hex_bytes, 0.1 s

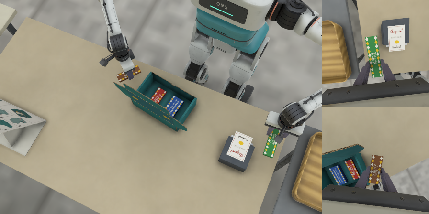R -249 1357 674, 0 100 0, -45 0 89, 39. L 369 1343 365, 0 100 0, -92 0 39, 39. Base. Camera 2275, -7 94 35, 100 7 0

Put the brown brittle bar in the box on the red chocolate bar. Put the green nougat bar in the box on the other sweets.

7777008187F980D6D6BDB800800800800800800BF1800800800
